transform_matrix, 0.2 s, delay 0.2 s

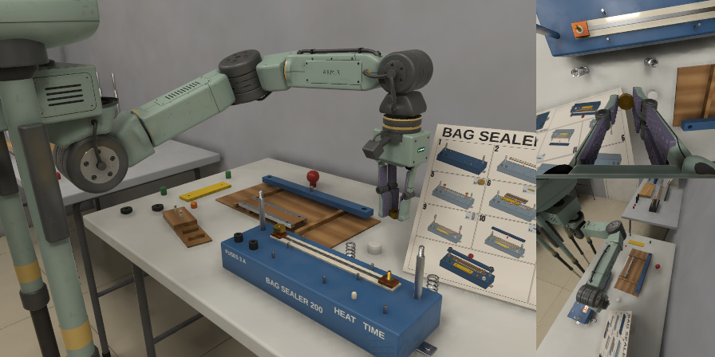R 607 -420 138, 0 0 -100, 14 99 0, 22. Base. Camera -53 -796 462, 64 70 -33, 73 -68 -4
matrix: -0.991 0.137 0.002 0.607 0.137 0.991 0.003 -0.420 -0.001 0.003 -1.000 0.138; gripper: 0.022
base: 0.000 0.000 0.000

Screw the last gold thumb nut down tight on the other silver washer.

matrix: -0.861 -0.509 -0.002 0.583 -0.509 0.861 -0.002 -0.451 0.003 -0.001 -1.000 0.139; gripper: 0.015
